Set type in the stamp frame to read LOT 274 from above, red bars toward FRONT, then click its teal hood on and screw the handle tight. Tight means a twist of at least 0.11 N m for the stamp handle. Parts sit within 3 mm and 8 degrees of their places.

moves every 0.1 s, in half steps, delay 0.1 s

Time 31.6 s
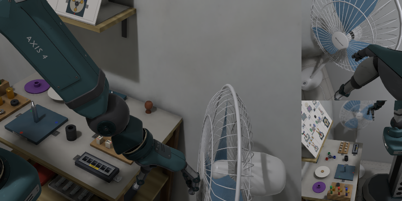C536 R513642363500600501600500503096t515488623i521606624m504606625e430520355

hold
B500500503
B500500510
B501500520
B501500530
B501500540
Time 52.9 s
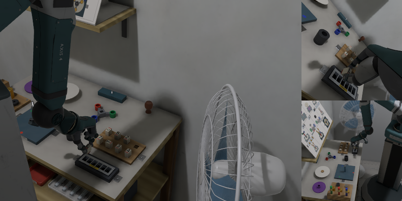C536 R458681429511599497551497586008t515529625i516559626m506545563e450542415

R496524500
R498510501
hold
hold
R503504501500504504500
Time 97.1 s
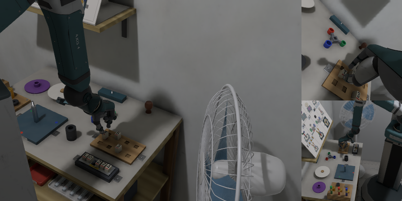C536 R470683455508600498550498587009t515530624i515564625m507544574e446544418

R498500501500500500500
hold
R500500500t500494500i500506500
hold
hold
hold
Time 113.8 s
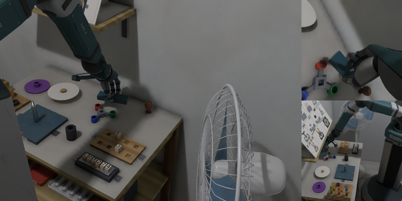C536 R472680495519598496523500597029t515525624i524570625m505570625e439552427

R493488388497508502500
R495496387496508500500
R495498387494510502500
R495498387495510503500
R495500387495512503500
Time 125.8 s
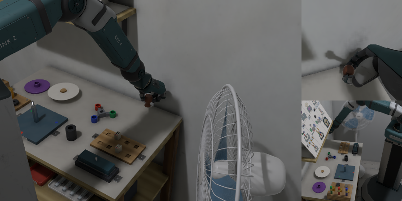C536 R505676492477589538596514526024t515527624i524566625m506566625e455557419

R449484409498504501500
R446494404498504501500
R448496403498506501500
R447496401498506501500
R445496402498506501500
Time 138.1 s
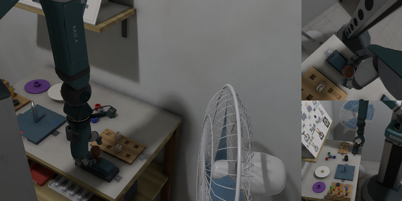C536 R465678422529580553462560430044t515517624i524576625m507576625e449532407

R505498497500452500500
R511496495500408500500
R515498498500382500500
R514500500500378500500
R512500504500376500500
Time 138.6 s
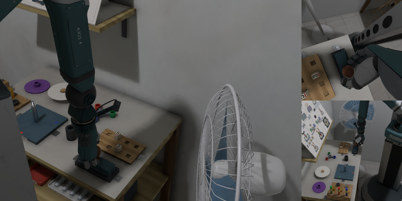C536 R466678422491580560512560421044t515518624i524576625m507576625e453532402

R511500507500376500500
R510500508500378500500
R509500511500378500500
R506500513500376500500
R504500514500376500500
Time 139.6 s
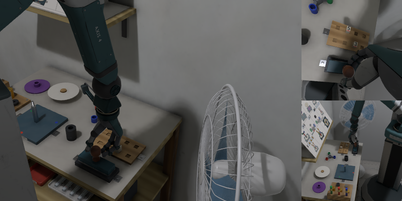C536 R467678424451580464564560547044t515518624i524576625m507576625e454535405

R487500506500378500500
R486500504500378500500
R487500501500378500500
R486500497500378500500
R486500492500376500500
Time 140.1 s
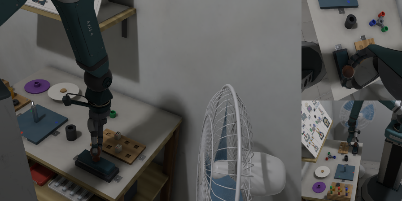C536 R466678424509580440488560579044t515518624i524576625m507576625e449535410

R487500491500376500500
R489500490500378500500
R492500488500378500500
R496500486500376500500
R498500485500376500500
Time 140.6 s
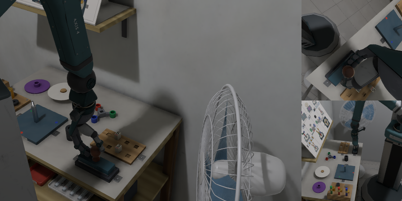C536 R465678424559580487422560518044t515518624i524576625m507576625e444533411

R500500486500382500500
R502500489500404500500
R503500493500432500500
R502498496500464500500
hold
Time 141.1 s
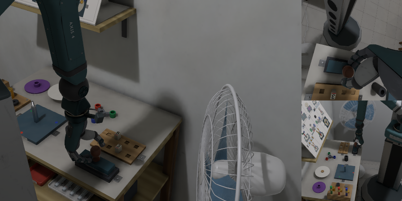C536 R465678423549580535435560454044t515518624i524576625m507576625e446531409

hold
hold
Rt500505500i500496500m500496500
hold
Ri500496500m500496500
Rt500504500i500496500m500496500
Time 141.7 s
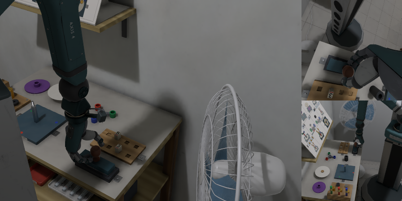C536 R465677423549580536436560453037t516521624i524573625m507573625e446531409

Ri500496500m500496500
Rt500504500i500496500m500496500
Rt500499500i500496500m500496500
Ri500496500m500496500
Rt500501500i500501500m500501500
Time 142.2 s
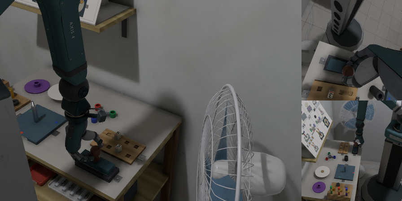C536 R465677423549580536436560453030t515522624i524568625m506567625e446531409

Rt500510498i499498499m500499499
R501500502t501518496i499495499m500496498
Rt501521494i499491498m499491497
R498502504500526500500t501519495
R495502508500572500500i499490497
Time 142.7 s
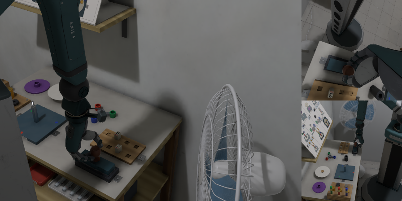C536 R465677423549580535435560454027t515526624i524568625m506567624e446531409

R496502512500608500500
R498502515500622500500t502519495
R501500516500622500500
R504502514500622500500
R509502514500624500500
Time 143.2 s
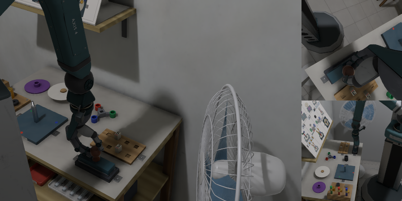C536 R465678424554580474428560534026t515525624i524567625m506566624e445533412

R510502512500624500500
R513502509500624500500
R514502503500624500500
R515502502500624500500
R516502499500624500500
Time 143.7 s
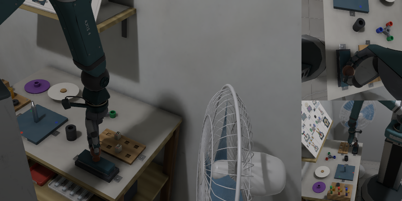C536 R466678424502580439497561580026t515525624i524567625m506566624e450536410

R514502496502622499500
R514502491502622499500
R511502491500624500500
R509502487500624500500
R506502484500624500500
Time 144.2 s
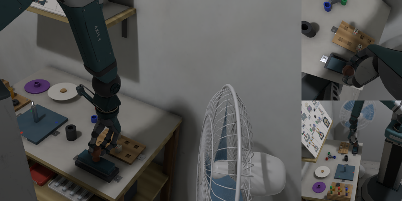C536 R467678424447579470569561539026t514525624i524566625m506566624e455535405

R502502485502624499500
R499502484500624500500
R495502484500622500500
R491502486500622500500t504520495i498492498
R490502488500624500500
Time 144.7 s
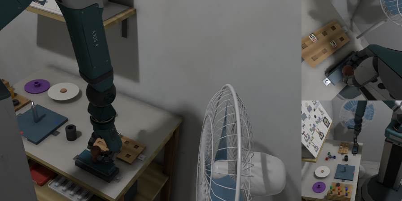C536 R467678423449580532567560457026t515525624i524567625m506566624e455533401

R486502490500624500500
R486502492500624500500
R483502496500624500500
R484502501500624500500
R487502501500608500500
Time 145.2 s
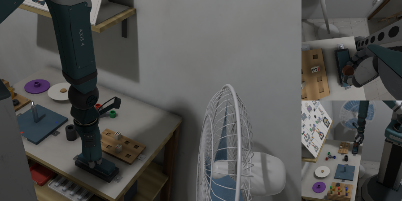C536 R466678422506580560493561421026t516525624i524567625m506566624e451531404

R489502502498582501500
R492502503498550501500
R496502500500522500500
hold
hold
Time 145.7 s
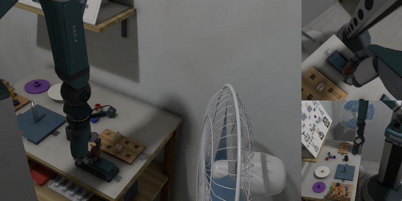C536 R465678422529579553462561430027t516525624i524567625m506566624e449531407

Rt501515496i499493498m501495498
Rt500505499i500498500m500498500
Rt500499500i500501500m500501500
Rt500497500i500503500m499503500
R500502500t500496500i500505500m500505500
Rt500494499i500509500m500509500
Rt499494500i500506501m501507501
Rt499497500
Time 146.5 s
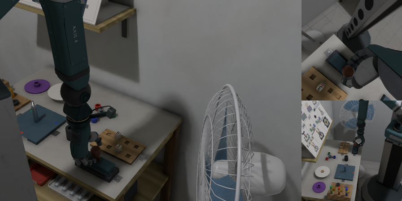C536 R465678422529580553462561430042t516518624i524575625m506574625e449532407

R500500500500492500500i500501500
R505498497500452500500t500501500m500501500
R511498495500408500500
R515498498500382500500
R514500500500376500500
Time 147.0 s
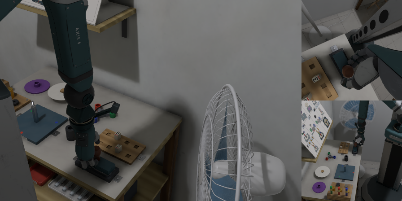C536 R466678422498580560503560420044t515517624i524576625m506576625e452532403

R514500503500376500500
R513500506500378500500
R511500510500378500500
R508500512500376500500
R506500513500376500500
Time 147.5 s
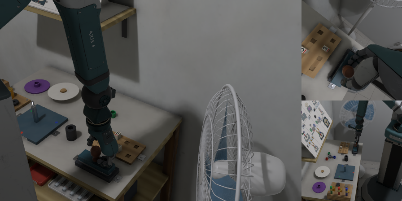C536 R467678423446580526572560465044t515517624i524576625m506576625e456533401

R504500514500376500500
R500498514500376500500
R497500514500378500500
R494500513500378500500
R490500511500378500500
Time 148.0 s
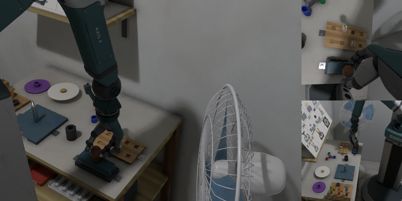C536 R467678424448580469569560540044t515517624i524576625m506576625e455535404

R489498509500376500500
R487500506500378500500
R486500504500378500500
R484500501500376500500
R486500497500376500500
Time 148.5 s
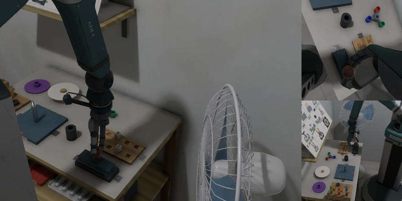C536 R466678424509580441487560579044t515517624i524576625m506576625e449536410

R487500494500378500500
R489500493500378500500
R491500489500378500500
R491500486500376500500
R496500486500376500500
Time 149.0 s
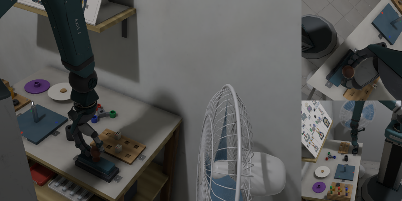C536 R465678424557580481424560526044t515517624i524576625m506576625e445533412

R499500487500378500500
R501500487500382500500
R502500489500404500500
R502500492500432500500
R502500496500464500500
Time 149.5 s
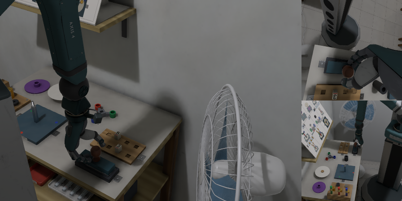C536 R465678423551580533433560457044t515517624i524576625m506576625e446532409

hold
hold
hold
Rt500505500i500495500m500495500
hold
Ri500495500m500495500
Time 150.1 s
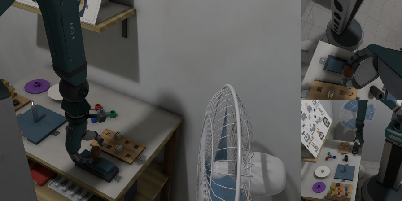C536 R465678423549580536436560453037t515520624i524573625m506573625e446532409

Rt500504500i500495500m500495500
Rt500504500i500495500m500495500
Rt500501500i500495500m500495500
Rt500498500i500495500m500495500
Rt500501500i500499500m501500500
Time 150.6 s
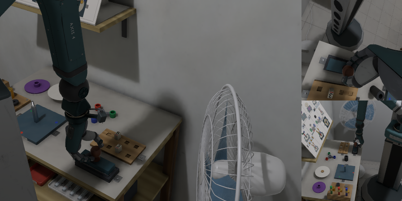C536 R465678423549580536436560453030t515522625i524567626m506567626e446532409

Rt500509498i499497499m500498499
R500498500t501518496i499495498m500495497
Rt502522494i499491497m499491496
Rt502519495i499490497
R499500503500526500500
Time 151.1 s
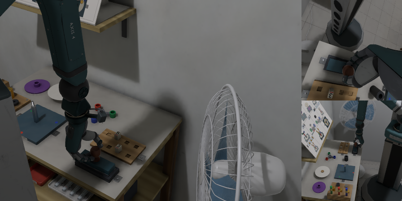C536 R465678423549580536436560453027t515525624i524567625m506566625e446532409

R495500508500572500500m500491497
R496500512500608500500
R498500515500620500500
R502500515500622500500
R504500514500624500500
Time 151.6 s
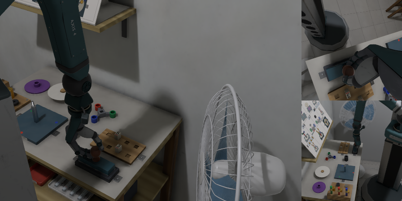C536 R465678424559580487422560518026t515525624i525567625m506566625e444533412

R508500512500624500500
R509500511500624500500
R511500507500622500500
R512500504500622500500
R513500501500624500500
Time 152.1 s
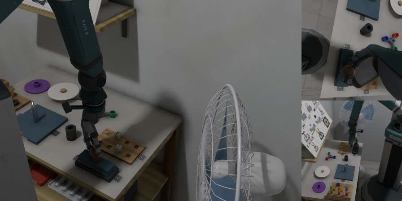C536 R466678424515580442479560577026t515525624i524567625m506566625e448536411

R513500499500624500500
R514500496500624500500
R512500492502624499500
R511500491502624499500
R507502489500622500500
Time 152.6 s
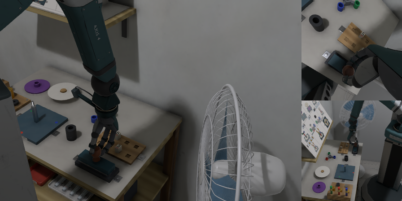C536 R467678424455580460559560553026t515525624i524567625m506566625e454536406

R504502488500622500500
R501500487500622500500
R499500487500624500500t503519495
R496502486500624500500
R492502488500624500500
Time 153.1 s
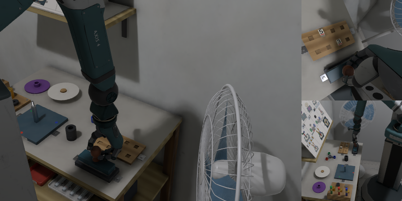C536 R467678423443580521575560472026t515525624i524567625m506566625e456534401

R491500489500622500500
R489502493500622500500
R487502494500624500500
R486500497500624500500
R484502501500624500500
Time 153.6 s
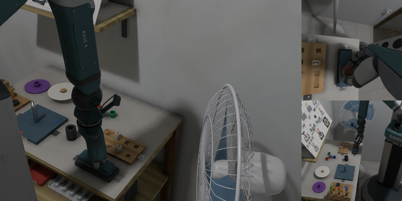C536 R466678422493580560510560421026t515525624i524567625m506565625e453532403

R488502503500608500500
R490500504500582500500
R495500503498550501500
R498500501498522501500
R500502500500506500500
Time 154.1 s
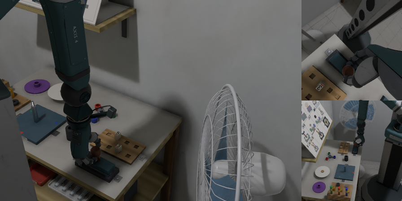C536 R465678422529580553462560430026t515525624i524567625m506565625e449532407

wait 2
R500500500t502510498i499495499m500496499
Rt500501500i500500501m500499500
Rt500498500i500502500m500502500
Rt500496500i500504500m500504500
Rt500493500i500508500m500510500
Rt500493500i500508500m500510500
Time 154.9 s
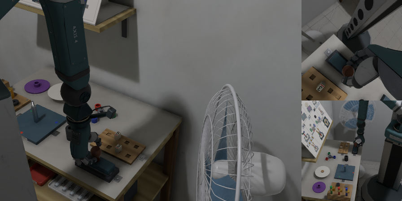C536 R465678422529580553462560430035t515520624i525571625m506570625e449532407

Rt500497500i499505500m500506500
hold
R502500499500474500500
R508498497500428500500t500501500
R514498496500392500500
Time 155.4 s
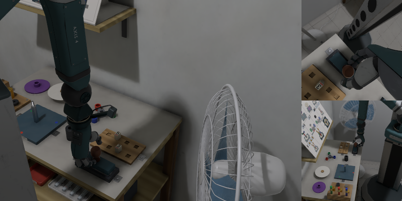C536 R465678422517580558478560423044t515517624i524576625m506576625e450532406

R515498498500378500500
R513500501500376500500
R513500506500376500500
R513500509500378500500
R511500510500378500500
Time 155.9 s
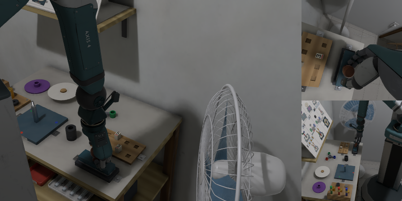C536 R467678423457580542557560444044t515517624i524576625m506576625e455533401

R508500512500376500500
R504500514500376500500
R501500513500376500500
R499500513500376500500
R494500513500376500500
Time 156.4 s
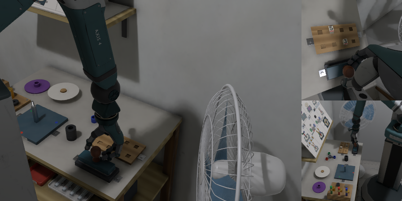C536 R467678423443580481576560525044t515517624i524576625m506576625e455535404

R491500513500378500500
R490500511500378500500
R488498508500378500500
R487498506500378500500
R487500501500376500500
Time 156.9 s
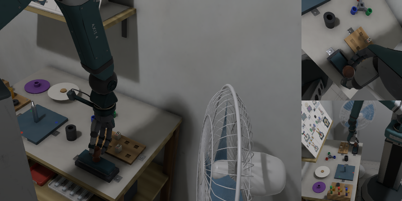C536 R466678424490580441514560579044t515517624i524576625m506576625e451536409

R486500500500376500500
R485500495500378500500
R487500494500378500500
R489500490500378500500
R492500488500376500500
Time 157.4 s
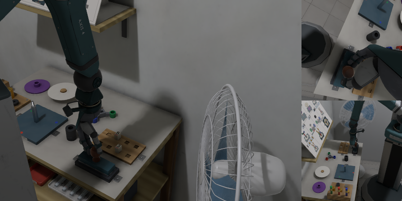C536 R465678424548580463437560549044t515517624i524576625m506576625e445534412

R494500487500376500500
R496500486500378500500
R500500486500378500500
R501500487500392500500
R504500491500418500500
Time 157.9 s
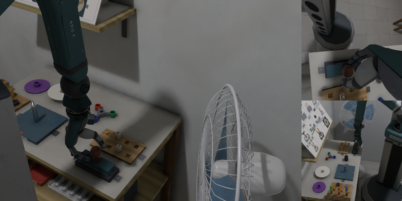C536 R465678423556580524426560469044t515517624i524576625m506576625e445532410

R501500494500448500500
R501500497500476500500
hold
hold
Rt500505500i500495500m500496500
hold
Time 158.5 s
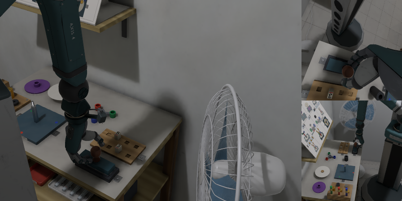C536 R465678423549580536436560453043t515518624i524576625m506576625e446532409

Ri500495500m500496500
Rt500504500i500495500m500496500
Rt500504500i500495500m500496500
Rt500499500i500495500m500496500
Ri500499500m500496500
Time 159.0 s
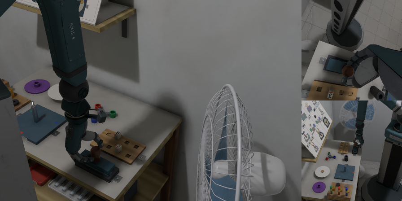C536 R465678423549580536436560453031t515522625i524568626m506569625e446532409

Rm500496501
Rm500496501
Rm500495500
Rt500507499i500496499m500498498
Rt501512498i499494499m500496498
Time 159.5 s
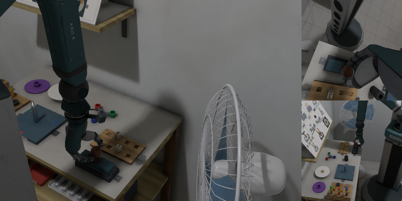C536 R465678423549580536436560453030t515521624i524567625m506565626e446532409

R501500502500508500500t501510498m500497498
R499500506500548500500t501510498m500496498
R498500511500592500500t501512498i499493498m500495498
R497500514500618500500t502514497i499492498m500493497
R500500514500622500500
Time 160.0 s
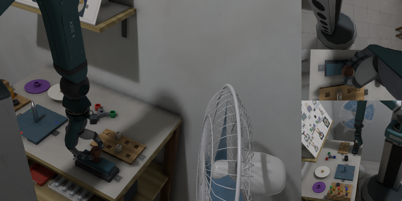C536 R465678423560580506421560492027t514523624i524566625m506565625e445533411

R502500515500624500500t502515496
R506500513500624500500t503517496i499491497m499492497
R509500511500624500500t503518495i499490497
R513500509500624500500
R513500506500622500500
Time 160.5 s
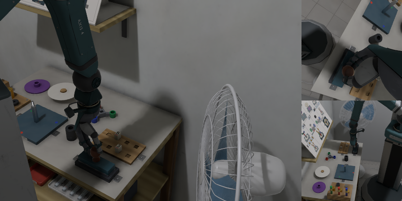C536 R466678424533580449456560567026t514524624i524566625m506565625e447535412

R514500503500624500500
R514500500500624500500
R514500496500624500500t503516497i498491498m500493498
R512500492502622499500t503514497i498492498m500494498
R509502492502622499500t503516497i498491498m500493498
